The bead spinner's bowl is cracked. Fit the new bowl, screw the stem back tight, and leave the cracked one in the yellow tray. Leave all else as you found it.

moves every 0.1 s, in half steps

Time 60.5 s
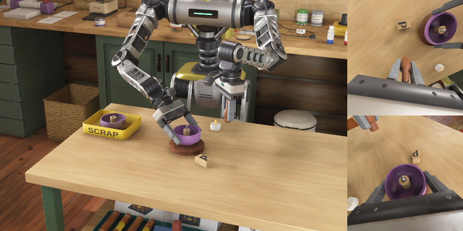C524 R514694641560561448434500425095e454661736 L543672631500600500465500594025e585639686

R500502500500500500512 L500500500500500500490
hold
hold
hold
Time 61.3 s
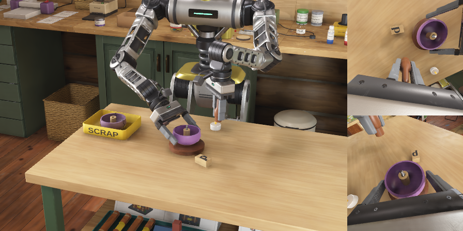C524 R512695643563554444434500425107e452664740 L534673634500600500465500594025e581639686

R483504515488500485495 L410506535
R489510507491500488500 L408508535
R497512503494500493490 L419508530
R501514502 L436512525
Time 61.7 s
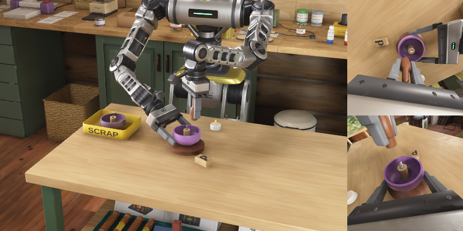C524 R510697645567545441434500425092e451668745 L516675641500600500465500594025e568638688

R500512500 L457516518
R500518500 L477524508
R499522502 L492524502
hold
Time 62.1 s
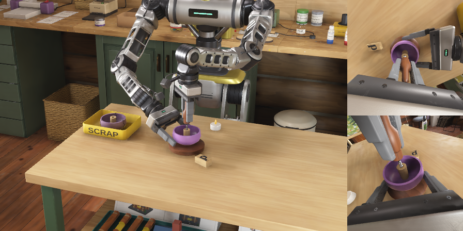C524 R510697644568543441434500425092e452669746 L511679643500600500465500594025e564639690

L499504498
hold
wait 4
L499502496
hold
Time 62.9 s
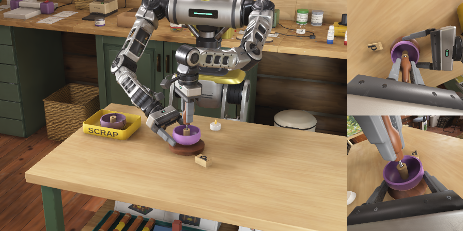C524 R510697644568543440434500425092e452669746 L511679643500600500465500594025e564640690

hold
hold
L501506498
L501512498
L501518498
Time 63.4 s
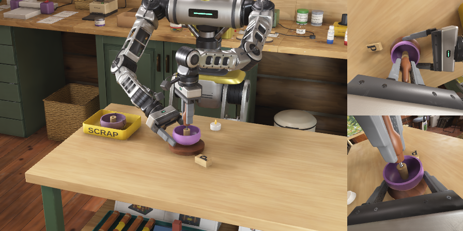C524 R510697644568543440434500425092e452669746 L511681643500600500465500594025e564640690

L499518498
L499516498
L499514498
R499522502 L499510498
